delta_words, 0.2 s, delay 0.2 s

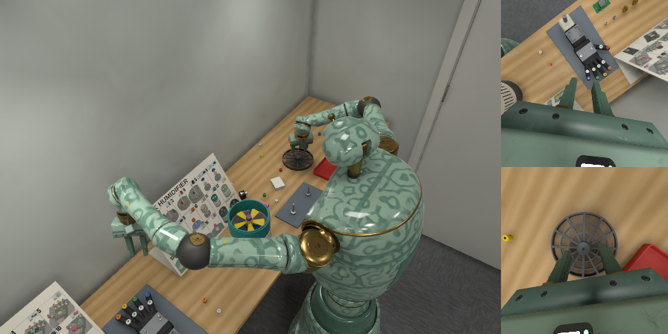R 176 1179 1335, -2 96 27, 99 -1 14, 51. L -402 931 607, 2 94 -34, -100 -1 -8, 28. Base. Camera 1251, -4 69 72, 100 6 0

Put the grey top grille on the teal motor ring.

R left 5 down 24 L right 0 B500500500
